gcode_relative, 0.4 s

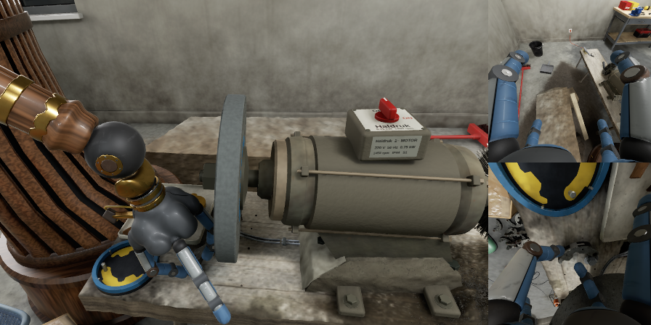R 270 -508 36, 26 2 -96, 94 22 26, 34, tips 0 -27 179, 144 0 159, 0 27 178, -146 0 157. L 641 195 725, 66 -56 -50, -13 -74 66, 195, tips 0 110 179, 110 0 179, 0 -110 179, -110 0 179. Base. Camera 268 -933 511, 23 82 -52, 95 -30 -5

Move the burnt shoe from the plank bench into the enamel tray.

T1 G91 G1 X1.0 Y-0.3 Z-7.8
